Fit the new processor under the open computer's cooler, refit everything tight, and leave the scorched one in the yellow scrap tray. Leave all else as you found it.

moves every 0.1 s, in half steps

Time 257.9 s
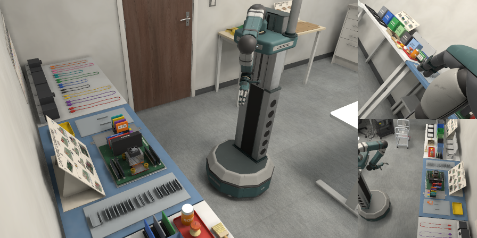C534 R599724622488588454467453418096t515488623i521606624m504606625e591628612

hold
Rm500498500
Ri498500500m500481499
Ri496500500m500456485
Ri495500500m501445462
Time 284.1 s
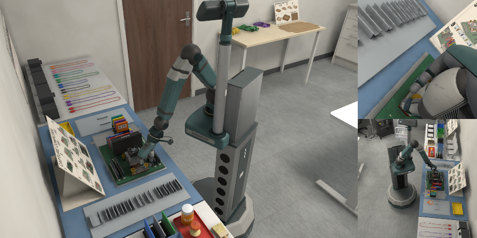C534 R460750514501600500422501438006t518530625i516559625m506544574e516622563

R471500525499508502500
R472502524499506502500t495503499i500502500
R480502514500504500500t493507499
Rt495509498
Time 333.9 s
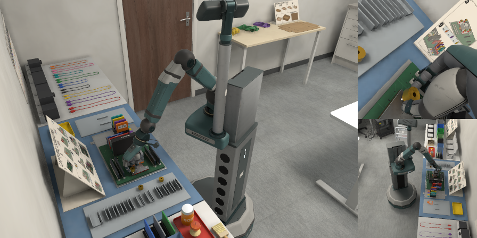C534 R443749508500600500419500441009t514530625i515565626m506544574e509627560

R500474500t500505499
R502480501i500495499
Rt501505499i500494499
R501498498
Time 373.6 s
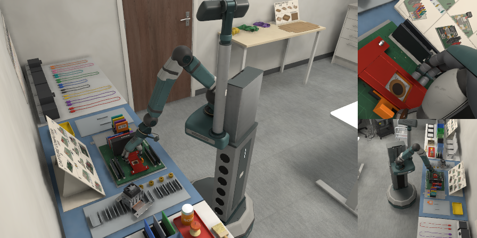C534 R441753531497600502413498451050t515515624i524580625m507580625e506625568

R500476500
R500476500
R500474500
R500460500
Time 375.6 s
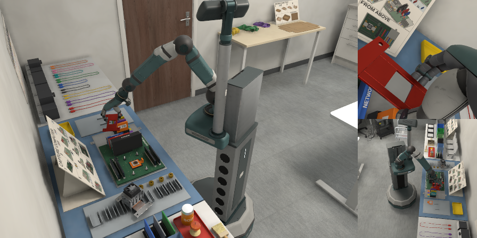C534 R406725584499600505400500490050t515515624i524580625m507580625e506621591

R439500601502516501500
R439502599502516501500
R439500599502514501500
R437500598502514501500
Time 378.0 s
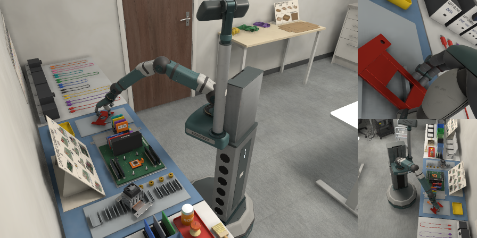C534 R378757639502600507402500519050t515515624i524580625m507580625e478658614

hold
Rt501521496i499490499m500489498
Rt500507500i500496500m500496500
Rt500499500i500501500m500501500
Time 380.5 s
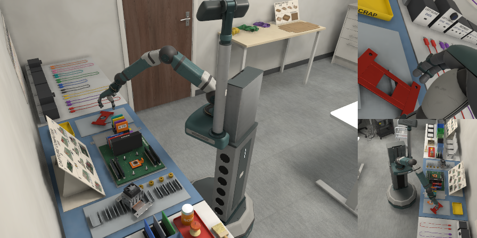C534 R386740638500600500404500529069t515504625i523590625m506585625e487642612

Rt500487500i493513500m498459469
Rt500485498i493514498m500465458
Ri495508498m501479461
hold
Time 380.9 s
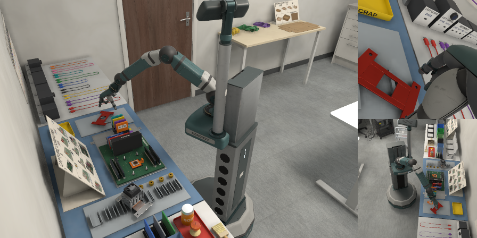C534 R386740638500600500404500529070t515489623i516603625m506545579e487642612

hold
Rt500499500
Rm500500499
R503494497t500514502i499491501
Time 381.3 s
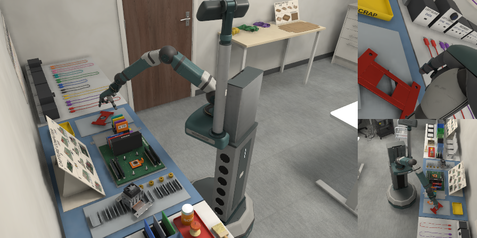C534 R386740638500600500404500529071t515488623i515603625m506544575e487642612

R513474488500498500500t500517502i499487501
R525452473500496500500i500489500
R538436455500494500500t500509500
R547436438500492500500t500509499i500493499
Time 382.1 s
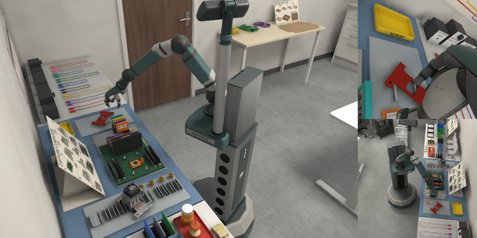C534 R403725614500600500401500517027t515518625i515575625m506544574e503624602

R559500400500482500500t500508500i500488500
R557500400500482500500t500509500i500492500
R557500400499482497500t500509500i500494500
R557500400499482497500t500505500i500496500
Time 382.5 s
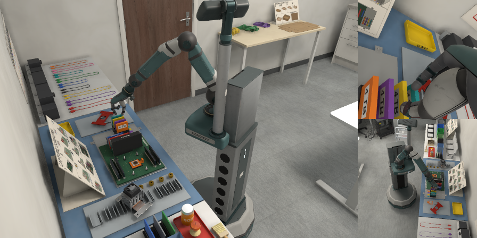C534 R415725595500600500400500504011t515528625i515565626m506544574e512618595

R557500400498480499500t500501499
R557500400500478500500t501507498i501491498m500500499
R558500398498478499500t500502500i500499500m499500500
R558500398499478497500i500501500m499500500
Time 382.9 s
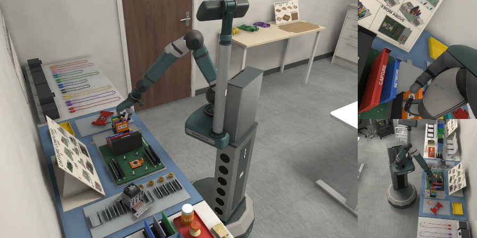C534 R425725578499600500400499490004t516532624i516559625m506544574e520614590

R558500398499476497500m500500501
R558500398500476500500
R558500396498474499500
R558500396498474499500
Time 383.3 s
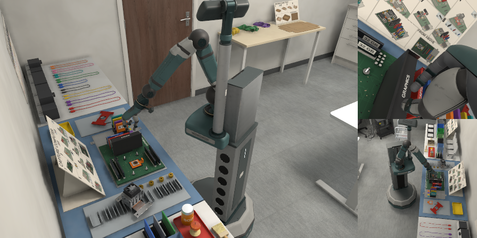C534 R438725556500600501404500471007t515531625i516562625m506544575e526612586

R558500396498474499500
R558504398498474499500
R556522403499474497500
R549544416498478499500
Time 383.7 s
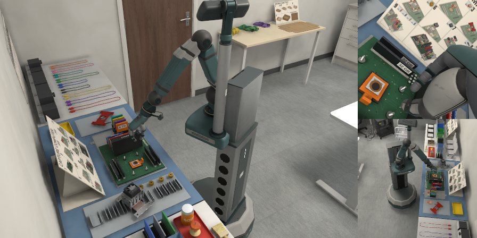C534 R449728537500600501411500455007t515531625i516562625m506544575e529611581

R533574442498486499500
R516590468
R505586487
R502564494500498500500
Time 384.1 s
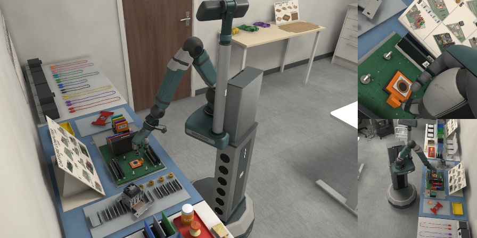C534 R452744531500600500413500451007t515531625i516562625m506544575e519617573

R503532497
hold
hold
R500500500
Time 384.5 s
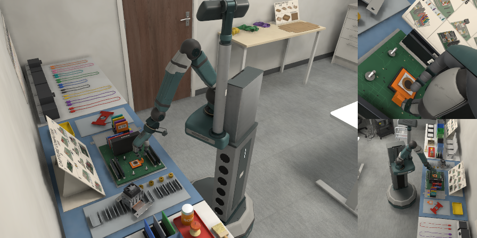C534 R453747531500600500413500450007t515531625i516562625m506544575e516619571

R500506500
R498524499
R498538499
R500538500
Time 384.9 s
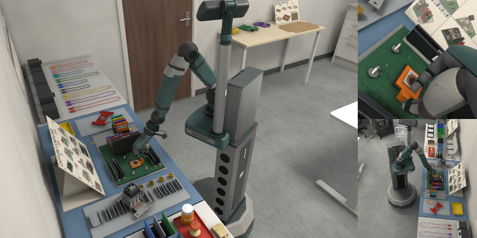C534 R452752531500600500413500450007t515531625i516562625m506544575e512621570

R500526500
R502514501
hold
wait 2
Rt500506500i500496500
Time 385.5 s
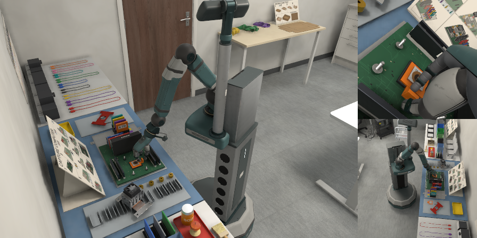C534 R453755531500600500413500450007t515531625i516562625m506544575e510623568

hold
Rt500506500i500495500
Rt500506500i501495500
Rt500505500i501495500
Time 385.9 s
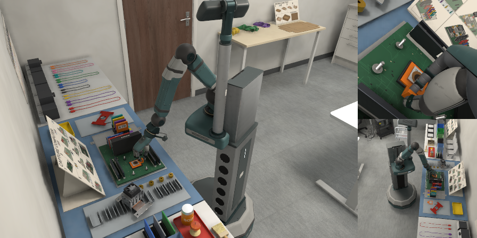C534 R453755531500600500413500450000t515537625i516557626m506544575e510623568

Rt500501499i501495500
Rt500504498i500497499m500500499
Rt501508497i501494497m500500497
Rt501510497i501493497
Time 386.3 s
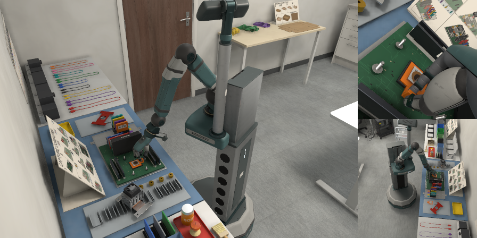C534 R453755531500600500413500450000t515538624i516555626m506544574e510623568

Rm500500497
Rm500500497
Rm500500497
Rm500500497
R500494500t501511497i502491497m500500497
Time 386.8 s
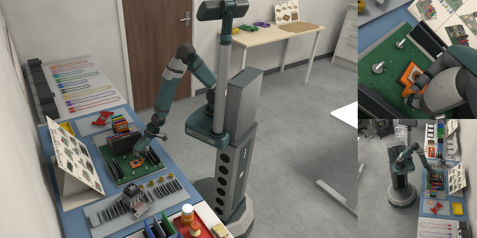C534 R453755531500600500413500450000t515539624i516555625m506544569e510623568

R500484500t501513495i502488495m500500497
R500466500m500500497
R500440500i502487495m500500497
R500416500m500500497
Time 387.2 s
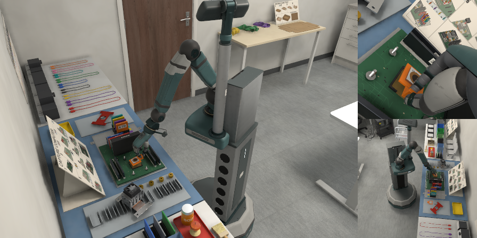C534 R452746531500600500413500450000t515540624i516555625m506544565e515619571

R500398500
R500392500t502512496m500501498
R500406500
R500430500
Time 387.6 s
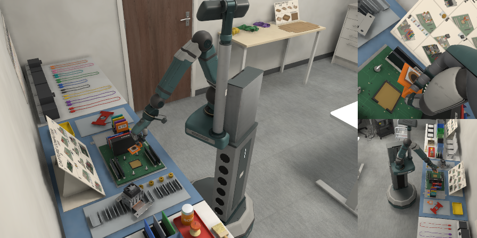C534 R453726531500600500413500450000t515540624i517555625m506545563e529612579

R500464500
hold
hold
hold
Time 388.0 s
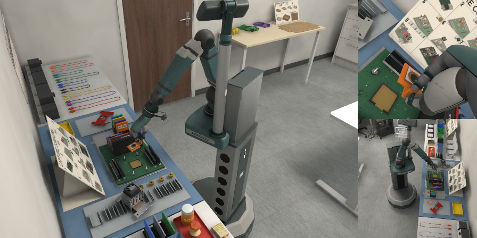C534 R453723531500600500413500450000t515540624i517555625m506545563e532611581

B500500497
B500500488
B500500473
B500500456
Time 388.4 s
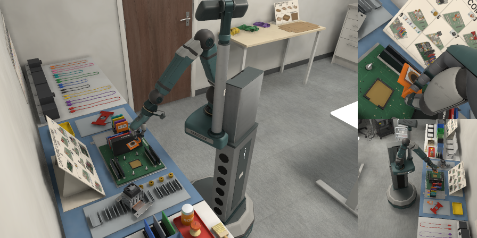C534 R450723536500600500411500454000t515540624i517555625m506545563e532611582

R499498502 B500500442
B500500433
B500500428
B500500428
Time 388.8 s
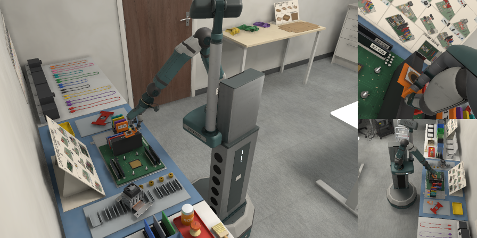C534 R443723559500600500404500472000t515540624i517555625m506545563e532611588

Rt504512497i502486495 B500500433
B500500442
B500500455
B500500471
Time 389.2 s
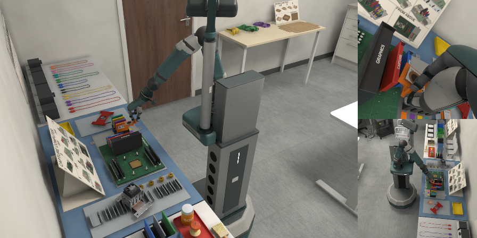C534 R441723578500600500401500487000t516540625i517555626m506545563e534611593

R500500500 B501500488
R501500498 B506500499
B515500502
B526500501
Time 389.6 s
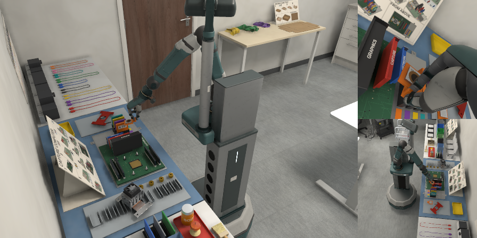C534 R439723582500600500401500488000t516540625i517555626m506545563e532611596

B536500500
B545500500
B553500500
B560500500
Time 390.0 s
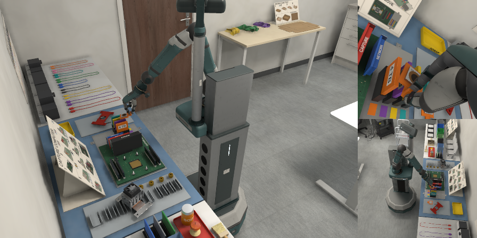C534 R429723599500600500401500488000t516540625i517555626m506545563e524611611

B565500500
B569500500
B572500501
B573500501
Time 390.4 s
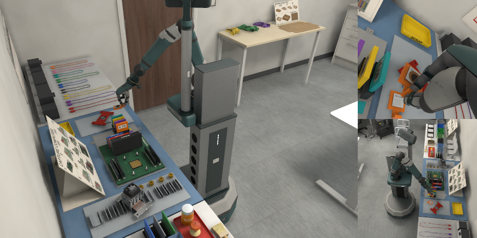C534 R415723624500600500401500488000t516540625i517555626m506545563e510611635

B572500500
B569500500
B565500500
B559500501
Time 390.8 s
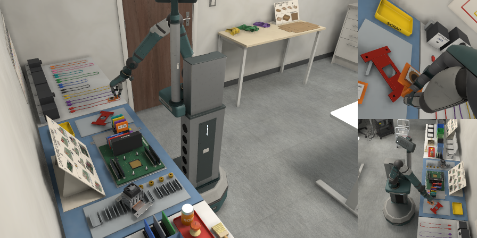C534 R401723648500600500401500488000t516540625i517555626m506545563e496611660

B552500500
B544500500
B535500500
B524500500
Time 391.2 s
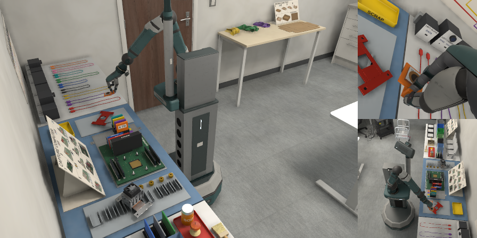C534 R393723663500600500401500488000t516540625i517555626m506545563e486611677

B513500500
hold
hold
hold
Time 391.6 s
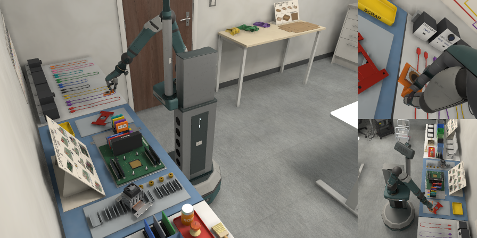C534 R392723665500600500401500488000t516540625i517555626m506545563e485611679

hold
R482504480499496502500
R460508459499492502500
R440514439499488502500
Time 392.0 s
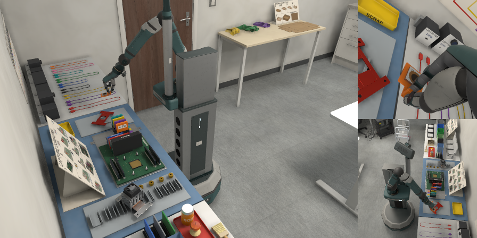C534 R387724659499600500401500484000t516540625i517555626m506545563e481612678

R427516426499486504500
R423516420498486506500
R422516417498488506500
R421516415498488506500
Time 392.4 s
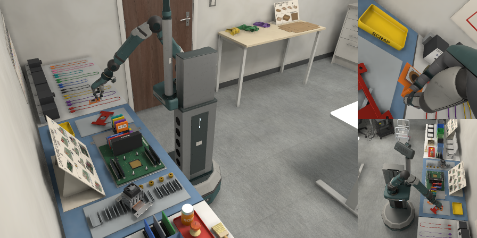C534 R371727644497600499403497475000t516540625i517555626m506545563e467619672

R421516415498488506500
R420516417498490506500
R422516417498490506500
R420516417498490506500
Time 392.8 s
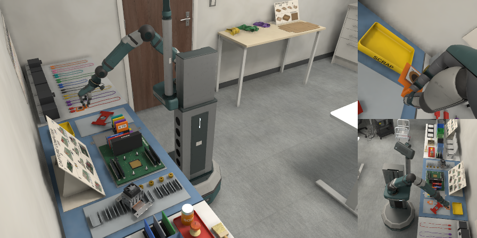C534 R354731627495600498405494468000t516540625i517555626m506545563e454629665

R420516417498492506500
R420516417498492506500
R421518419498492506500
R422528424498494506500
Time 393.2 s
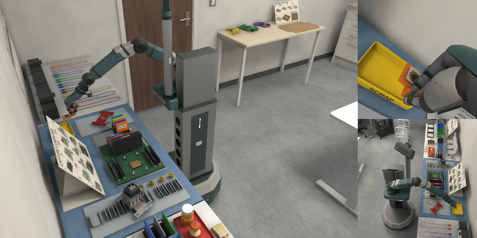C534 R338735610492600497408492463000t516540625i517555626m506545563e443645657

R425540433498496506500
R437546451
R454542468
R475526482499500502500
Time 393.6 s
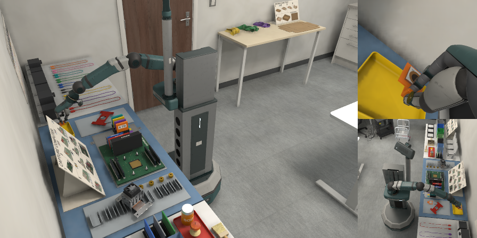C534 R326743601492600497408491461000t516540625i517555626m506545563e434666651

R489510494499500502500
R498498499
hold
R501502498
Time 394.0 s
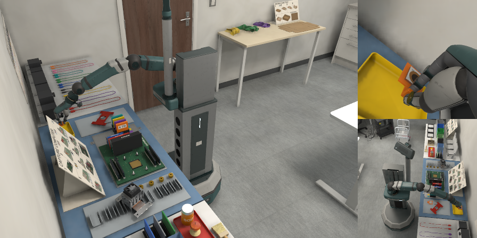C534 R325744601491600496408490461000t516540625i517555626m506545563e433669650

R502524494
R504548491499498502500
R503558493
R501552496
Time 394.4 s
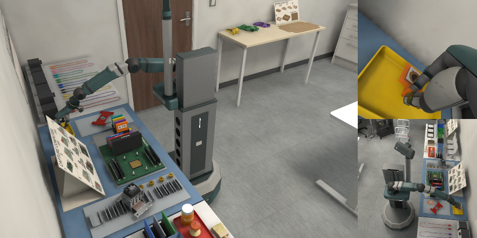C534 R326753599490599496409490460000t516540625i517555626m506545563e432673649

R502538501
R502526501
R500512500
hold
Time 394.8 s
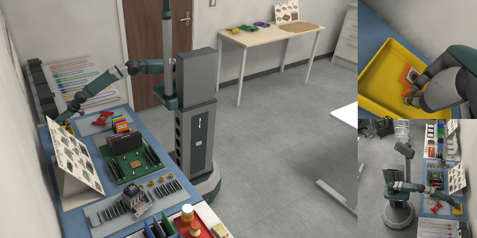C534 R326758599490599496409489460000t516540625i517555626m506545563e431677649

hold
Rt503509497i501489496
Rt501503499i500496499
Rt500499500i500501500
Rt500497500i500503500
Rt500495500i500505500
Rt500493499i499506499m500499505
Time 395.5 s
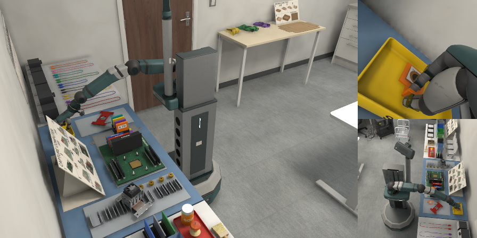C534 R326758599490599496409489461002t516536625i517559626m506545563e431677649

Rt500495500i499503500m500499504
Rt499498500i499501500m500499508
R500498500m500500504
R500486500m500501504
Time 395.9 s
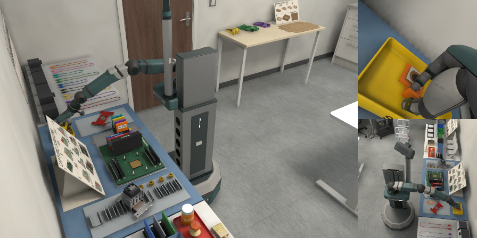C534 R326758599490599496409489461006t515532625i516562626m506544570e431677649

R502472501m500500502
R505450504501500498500m500500502
R512436507m500500502
R539436517499502497500m500500502
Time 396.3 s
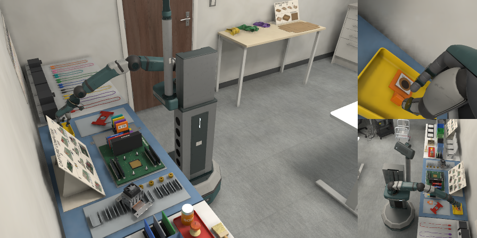C534 R327747600491599496409490461005t515532625i516561626m506544573e433670650

R570450530498504495500
R592472539498504493500
R601490544499504491500m500500501
R603502543499504491500
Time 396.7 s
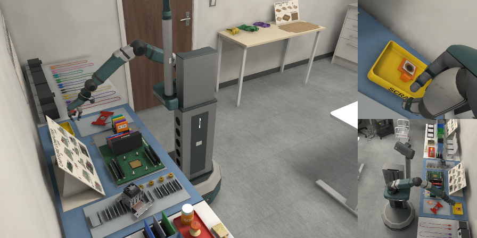C534 R346742608494600495407493464005t515532625i516561626m506544574e442647654

R603502545499504491500
R603502543499504491500
R602502542500506489500
R602502542499506491500
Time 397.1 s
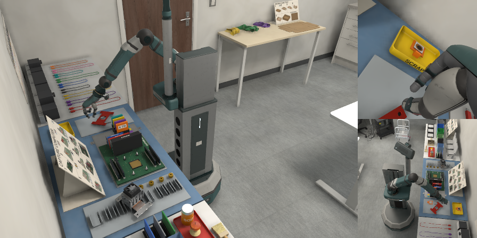C534 R367743617499600494406497467005t515532625i516561626m506544574e452633658

R603502543498506493500
R603500543498506493500
R604500541496508494500
R604502541496508494500
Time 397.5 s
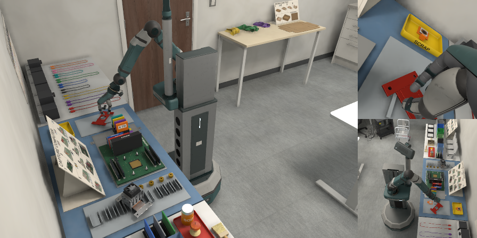C534 R388743626502600491404499472005t515532625i516561626m506544574e463623663

R605502539495508496500
R601502538495508496500
R595504536495506496500
R571520527496504499500
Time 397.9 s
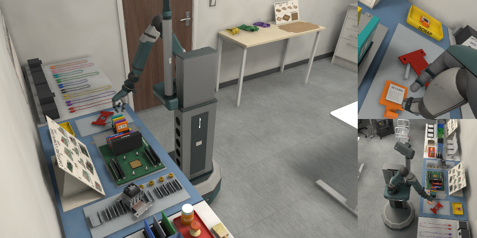C534 R406743632503599488403500476005t515532625i516561626m506544574e474616667

R541536515
R517530506498502499500
hold
R502500501
